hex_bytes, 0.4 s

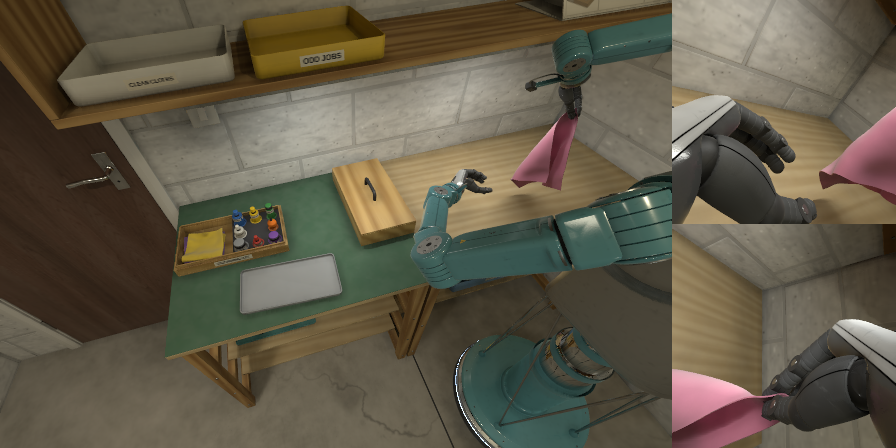R 636 464 796, 40 88 -23, 50 0 87, 0, tips 16 42 125, 22 51 126, 4 46 124. L 441 668 744, 95 31 5, 5 0 -100, 38, tips 15 -20 125, 21 -73 125, 4 -73 126. Base. Camera 1609, -4 75 66, 100 6 0

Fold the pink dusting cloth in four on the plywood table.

8098018128167F8844FFF80080080080080080080080080080082B81C87F8007D9B8780C77F7E68008517F380082D7F4800800800
